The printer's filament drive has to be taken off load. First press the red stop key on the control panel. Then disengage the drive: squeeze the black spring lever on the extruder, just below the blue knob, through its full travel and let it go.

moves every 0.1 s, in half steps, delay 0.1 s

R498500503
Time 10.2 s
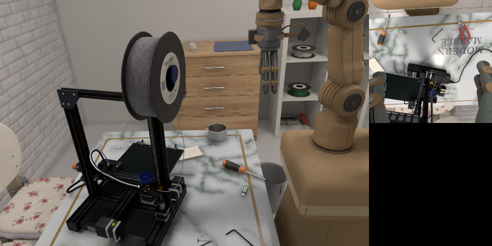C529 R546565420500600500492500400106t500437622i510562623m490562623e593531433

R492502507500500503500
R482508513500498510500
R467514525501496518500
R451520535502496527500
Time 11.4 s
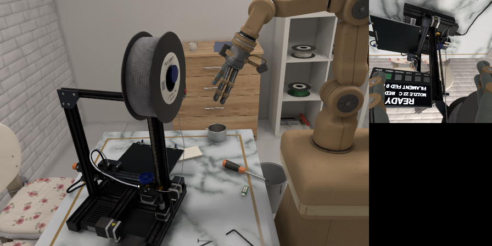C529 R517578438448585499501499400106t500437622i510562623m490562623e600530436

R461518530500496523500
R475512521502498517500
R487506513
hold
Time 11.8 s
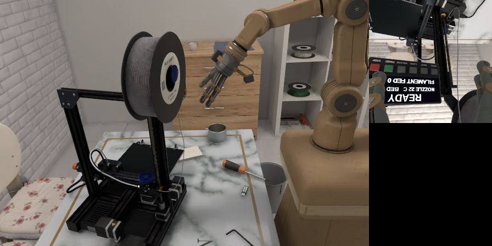C529 R510581443436577498503500400106t500437622i510562623m490562623e598530436

hold
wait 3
R496502505
hold
hold
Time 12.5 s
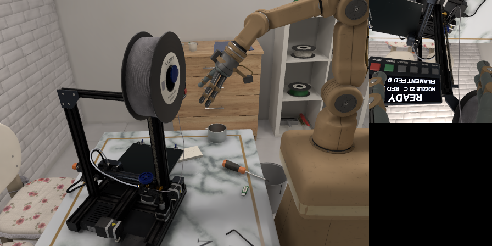C529 R509581443436577498503500400106t500437622i510562623m490562623e598530436

hold
R497508510
R492516519
R483526528
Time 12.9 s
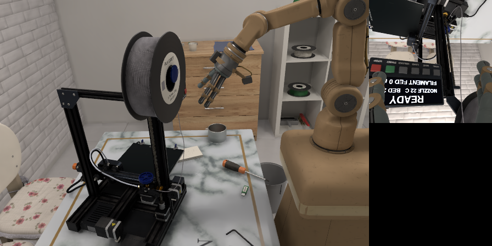C529 R509583445436577498503500400106t500437622i510562623m490562623e596530437

R475530531
R468526531
R466518527
R471510520
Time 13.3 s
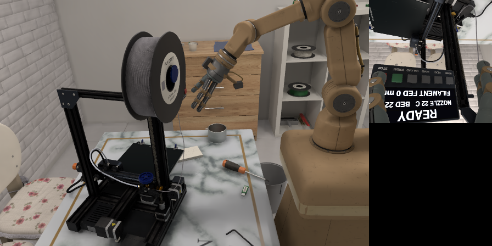C529 R503588450436577498503500400106t500437622i510562623m490562623e590531438

R476504514
R483500509
R488500506
R488500506
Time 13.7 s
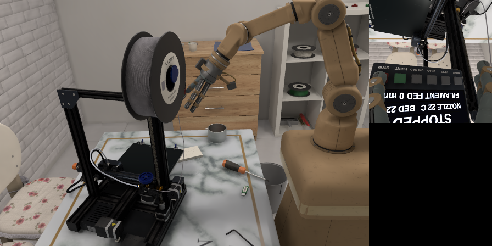C529 R500589452436577498502500400106t500437623i510562623m490562623e585533440

hold
hold
R504502498500498500500t500498499
R520504485498502499500
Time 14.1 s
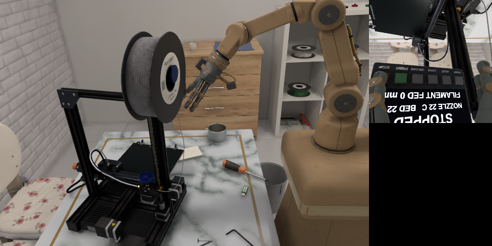C529 R500589452436577499501500400106t500438623i510562623m490562623e585533440

R536508465492512497500t500498499
R543512442489522494500
R530522430487528490500t500501500
R510532426486530489500
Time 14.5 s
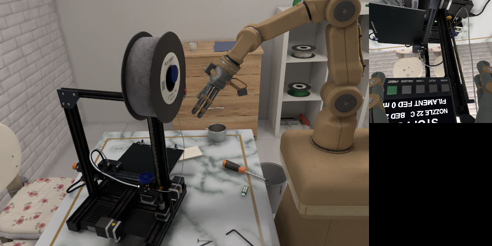C529 R507591443439579503488494401106t500436622i510562623m490562623e592531437

R492540427486530489500
R482544427486530489500
R474546430485530490500
R468548434485530490500
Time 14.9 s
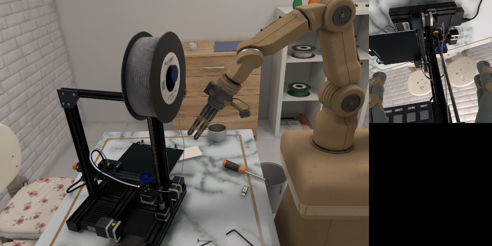C529 R506600426447584508465487407106t500437622i510562623m490562623e586532433

R464550436484530495500
R462548439484530500500
R461546443485528509500
R460546448486526517500
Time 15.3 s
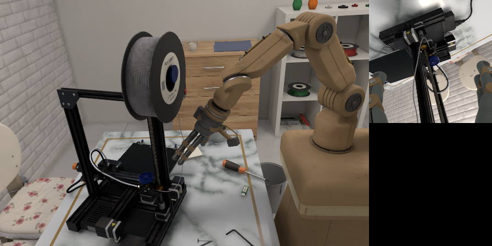C529 R498611412451586511445479419106t500437622i510562623m490562623e573539425

R459546452485524522500
R456548455486524524500
R450548463487524523500
R444550471487524523500
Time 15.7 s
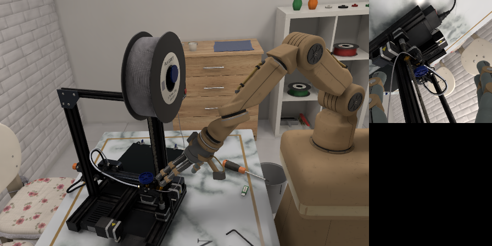C529 R489621401440579514435463433106t500437622i510562623m490562623e565548416

R437550483487526523500
R434548496487526523500
R436540510487522520500
R444532519489518517500
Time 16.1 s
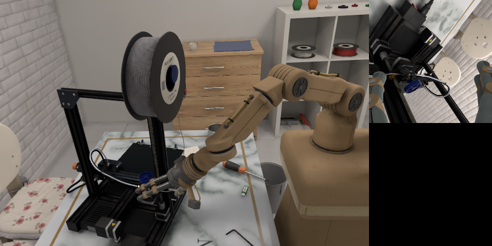C529 R475632397431570520431447450106t500437622i510562623m490562623e556564410

R460522522493514512500
R475512518497508508500
R488504511499504504500
hold
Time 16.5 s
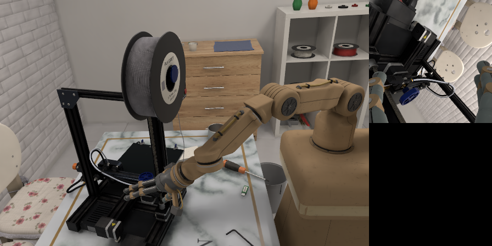C529 R468636400428566523432440458106t500437622i510562623m490562623e552576410

hold
R494502508496504502500
R484506513491506505500
R475508521487510507500
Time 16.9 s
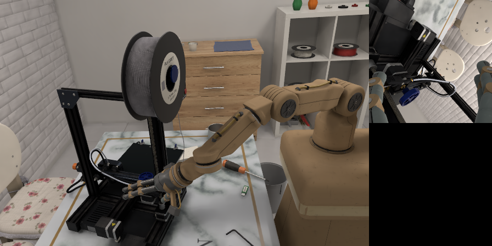C529 R466636401427565523432437462106t500437622i510562623m490562623e551578411

R472510529485514509500
R472510532485514509500
R475508534487514507500
R487502536491510505500
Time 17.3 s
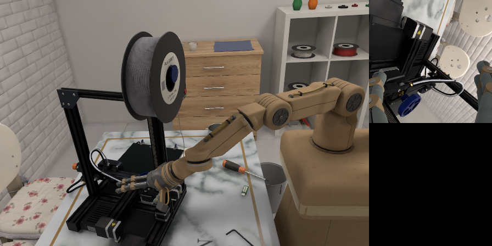C529 R460638407426563523433431475106t500437622i510562623m490562623e549584413

R499500537
R507498533
R510500529
R512500527t500497500
